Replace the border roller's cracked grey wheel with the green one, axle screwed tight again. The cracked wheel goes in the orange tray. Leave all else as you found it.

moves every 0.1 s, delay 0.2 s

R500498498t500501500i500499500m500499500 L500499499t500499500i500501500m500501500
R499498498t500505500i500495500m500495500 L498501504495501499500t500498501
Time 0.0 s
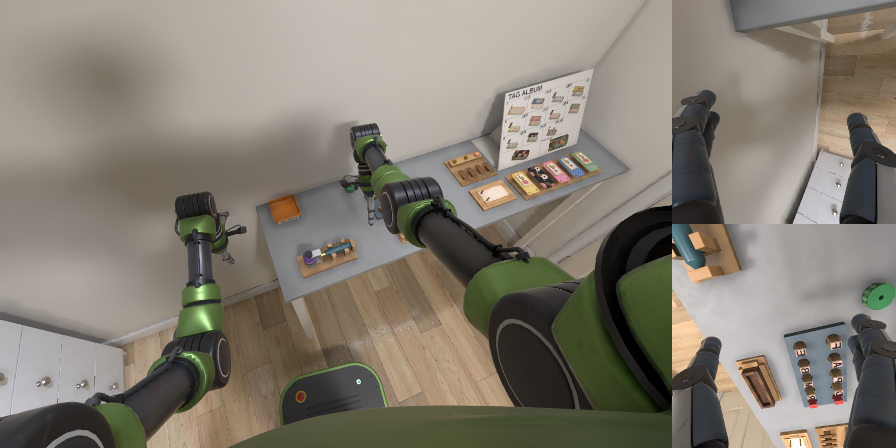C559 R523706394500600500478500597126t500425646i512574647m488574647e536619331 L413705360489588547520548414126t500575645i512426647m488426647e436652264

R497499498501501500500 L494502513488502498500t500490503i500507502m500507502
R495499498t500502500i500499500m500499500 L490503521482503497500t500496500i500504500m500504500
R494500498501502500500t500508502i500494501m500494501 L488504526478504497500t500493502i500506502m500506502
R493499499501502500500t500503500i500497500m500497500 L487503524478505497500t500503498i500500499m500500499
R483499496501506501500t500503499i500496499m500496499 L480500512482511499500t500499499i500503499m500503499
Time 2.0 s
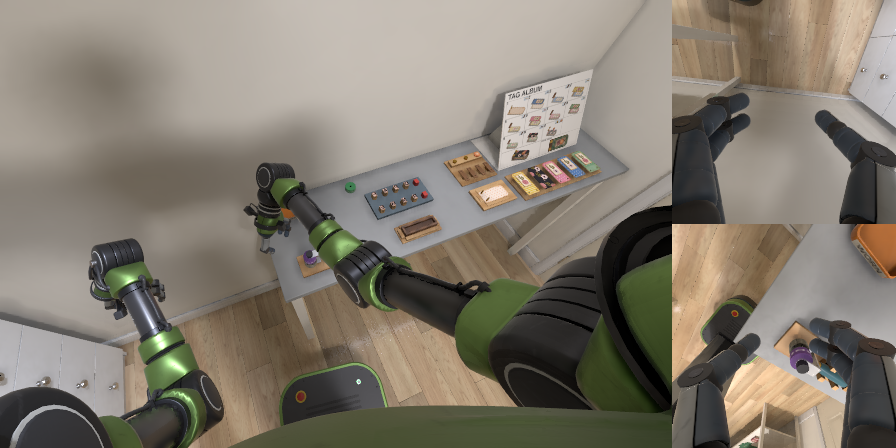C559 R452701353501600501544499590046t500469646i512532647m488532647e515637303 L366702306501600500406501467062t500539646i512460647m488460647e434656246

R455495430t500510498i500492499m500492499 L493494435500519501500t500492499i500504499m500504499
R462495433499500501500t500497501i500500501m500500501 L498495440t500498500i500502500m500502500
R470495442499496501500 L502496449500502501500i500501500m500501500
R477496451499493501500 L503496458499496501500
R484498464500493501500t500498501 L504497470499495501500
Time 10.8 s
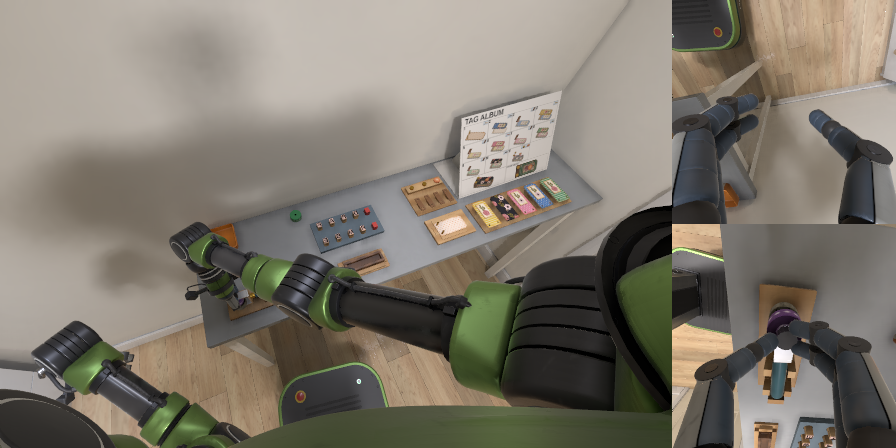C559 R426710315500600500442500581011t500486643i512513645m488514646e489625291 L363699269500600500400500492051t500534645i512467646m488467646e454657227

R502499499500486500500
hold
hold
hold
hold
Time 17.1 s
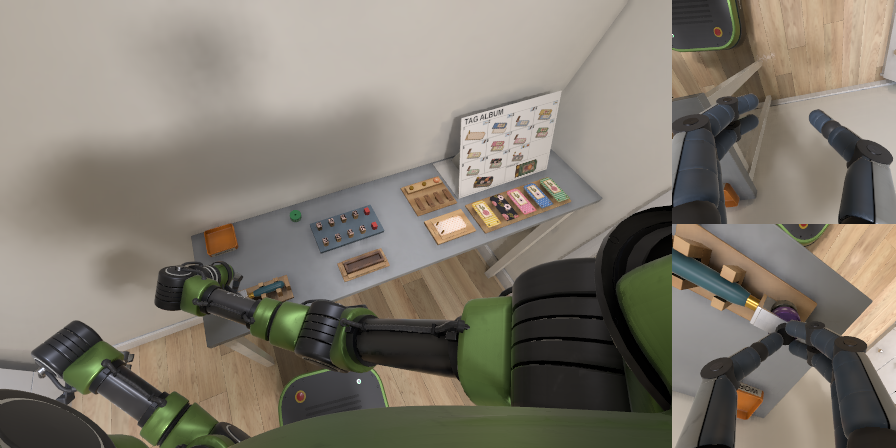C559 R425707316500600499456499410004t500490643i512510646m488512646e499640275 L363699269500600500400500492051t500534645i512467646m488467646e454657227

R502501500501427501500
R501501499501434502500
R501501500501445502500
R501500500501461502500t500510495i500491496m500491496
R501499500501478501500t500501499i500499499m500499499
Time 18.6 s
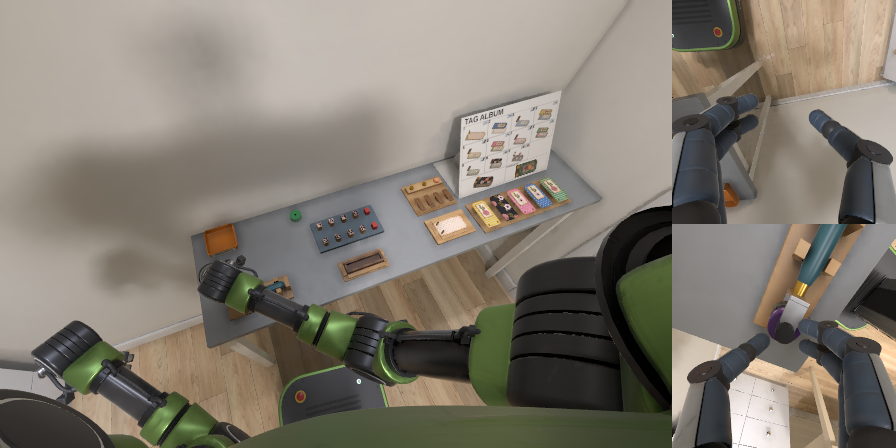C559 R425707316500600500579500439029t500477645i512523647m488522647e519651271 L363699269500600500400500492051t500534645i512467646m488467646e454657227

R502502499500557500500
R500500499500566500500
R500499500501570500500
R500498500501571500500
R501498500502572500500
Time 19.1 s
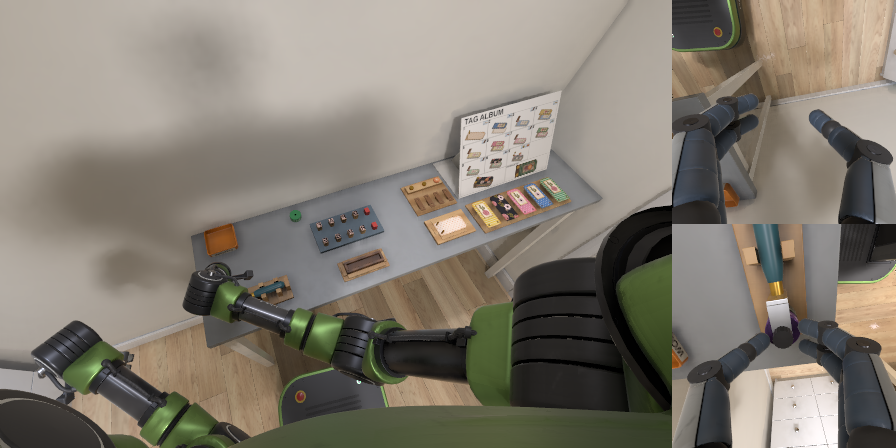C559 R426708315500600498521498402028t500477645i512523647m488522647e513649271 L363699269500600500400500492051t500534645i512467646m488467646e454657227

R501498500501572499500
R501498500501571499500
R501498500500571499500
R502498499500571499500
R502498500499572499500
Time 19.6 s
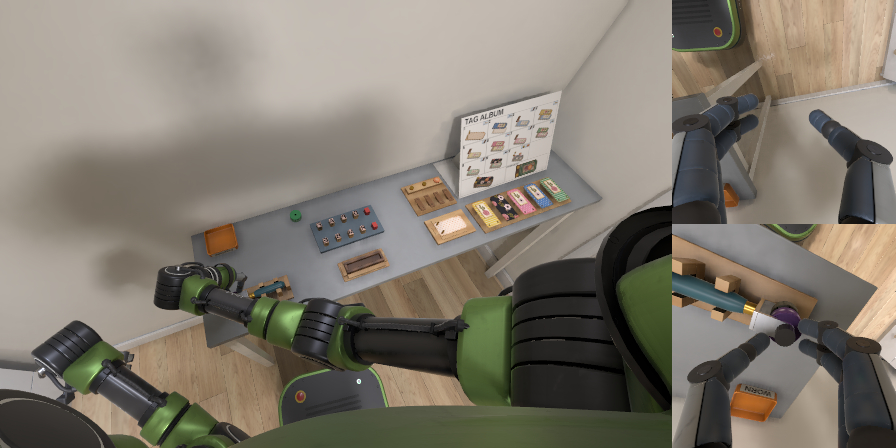C559 R426708316499600500427499431028t500477645i512523647m488522647e496638276 L363699269500600500400500492051t500534645i512467646m488467646e454657227

R503497500499571499500
R502497499499571499500
R502498499499571500500
R502498499499572500500
R502499498499572501500
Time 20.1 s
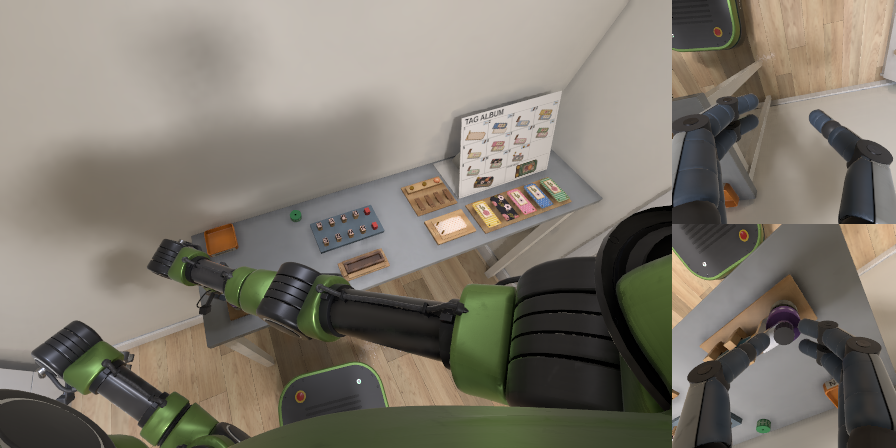C559 R426708315500600501404500527028t500477645i512523647m488522647e484623286 L363699269500600500400500492051t500534645i512467646m488467646e454657227

R502499498499572501500
R502499498499572501500
R502499498499572501500
R501499498499571502500
R501499498499571502500
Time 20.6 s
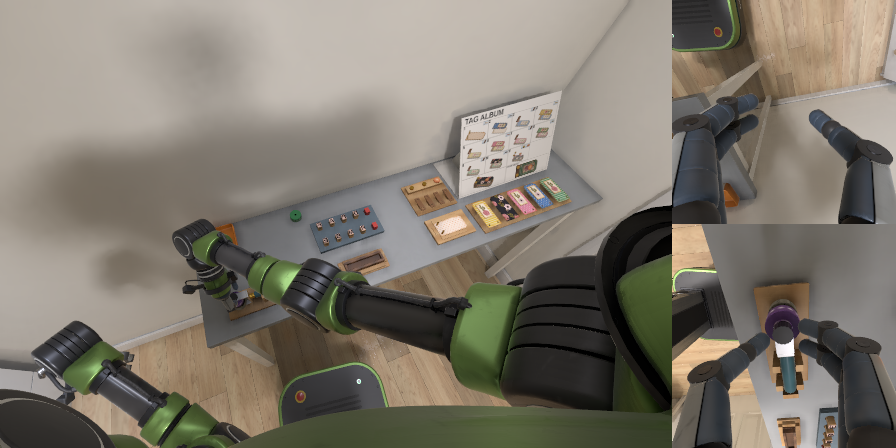C559 R426708315501600502473499596028t500477645i512523647m488522647e492629290 L363699269500600500400500492051t500534645i512467646m488467646e454657226

R501499498499572502500
R501499499500572502500
R501499499500570502500t500504500i500495499m500495499
R500498499500560502500t500511500i500488499m500489499
R500498499500547502500t500505499i500495499m500495499
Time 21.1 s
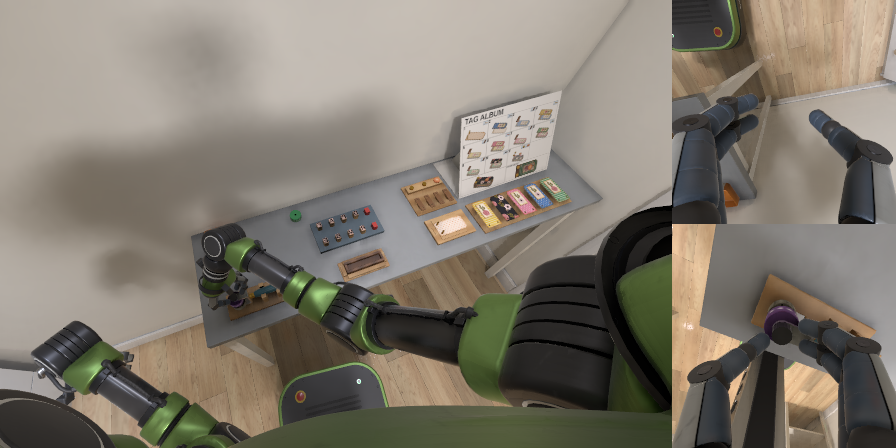C559 R426708315502600500569499573028t500477645i512522647m488522647e509643284 L363699269500600500400500492051t500534645i512467646m488467646e454657227

R500498499500529502500t500507497i500494498m500495498
Rt500501498i500499499m500500499
R501500499501505501500t500504499i500496499m500496499
Rm500497500
hold
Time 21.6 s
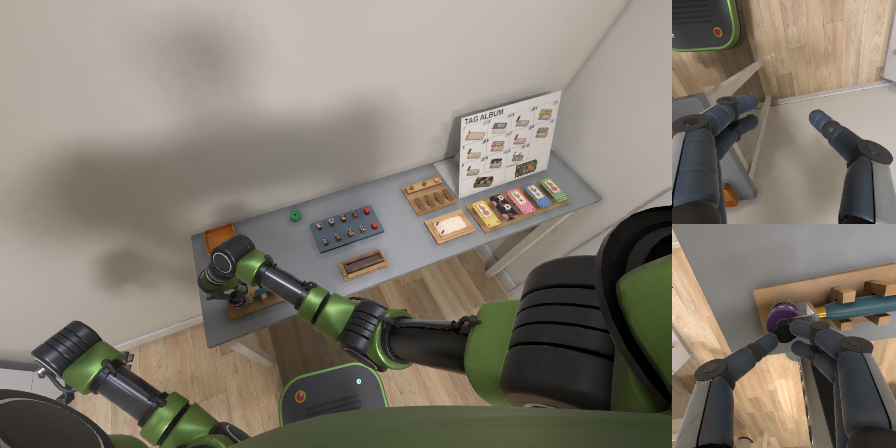C559 R425708315500600499596500528012t500485643i512514645m488514645e517649278 L363699269500600500400500492051t500534645i512467646m488467646e454657227

R501500499500498500500
R501500499500488500500i500497500
R501500500500476500500t500502500m500499500
R501500500500458500500t500503499i500496499m500498500
R501500500500443500500t500504499i500495499m500497500
